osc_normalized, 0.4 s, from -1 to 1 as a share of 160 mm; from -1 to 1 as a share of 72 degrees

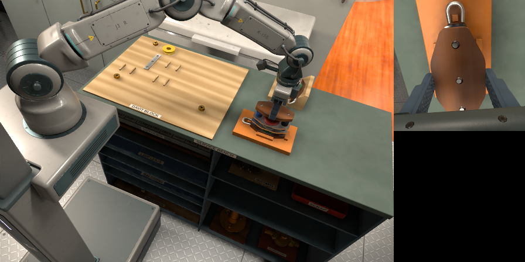R 428 -565 927, 0 -1 -100, 100 -3 0, 64. Base. Camera -315 -535 1585, 62 20 -76, 38 -92 7

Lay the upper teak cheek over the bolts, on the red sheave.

[-0.001, 0.000, -0.101, 0.000, 0.000, 0.000, -0.43, 0.000, 0.000, 0.000]
